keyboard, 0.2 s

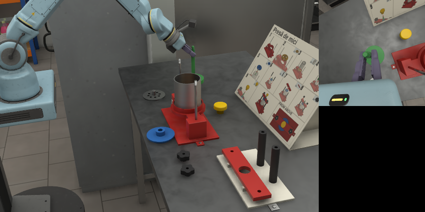R 93 562 1453, 72 69 5, 6 1 -100, 13. Base. Camera 736, -3 47 88, 100 5 0

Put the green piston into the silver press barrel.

> a33 r28 s14 e1 x13
